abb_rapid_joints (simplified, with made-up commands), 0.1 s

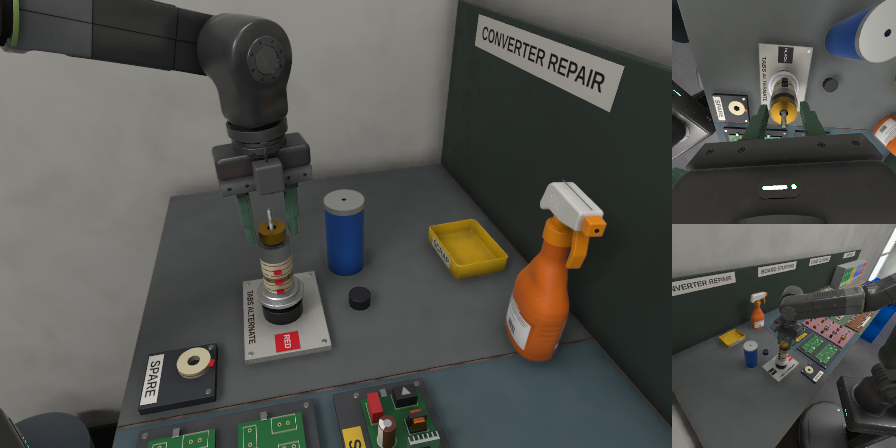R joints 5 26 84 0 70 114, 517 -106 1097, 0 0 -100, 87 -49 0, 45. Torso joints 498. Base. Camera 212 -501 1434, 61 56 -56, 66 -75 -4
MoveAbsJ [5.0,25.6,83.9,-0.1,70.4,114.4], v10, fine, tool0;
g_MoveTo 45.2;
Set_torso [498.3];
Set_base [0.0,0.0,0.0];

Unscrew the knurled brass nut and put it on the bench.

MoveAbsJ [5.0,25.6,84.0,-0.1,70.4,141.0], v10, fine, tool0;
Set_base [-0.2,-0.1,0.0];
